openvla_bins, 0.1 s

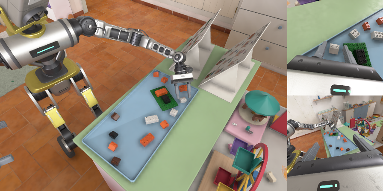R -368 120 466, 81 -32 48, 57 61 -55, 110. L 216 4 956, 11 99 4, -99 12 -9, 52. Base. Camera 774, 0 -65 -76

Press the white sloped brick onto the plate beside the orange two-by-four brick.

128 128 128 128 128 128 255 128 130 130 128 128 128 121 128 128 128
